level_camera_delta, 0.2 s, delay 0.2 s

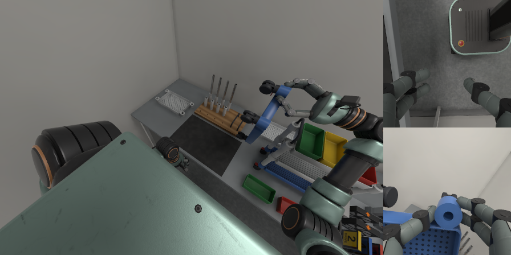R 287 263 313, -81 -2 58, 50 -55 67, 23, tips 0 -20 144, 12 20 146, -12 20 146. L -62 691 205, 15 99 -7, -69 5 -73, 46, tips 0 32 146, 12 -31 147, -12 -31 147. Base. Head 37 55. Camera 768, 0 82 57, 100 0 0

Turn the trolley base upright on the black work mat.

R501499498500500500485t500532483i500471486m500472488 L501499499500500500499t500500500i500499500m500500500 B499508500
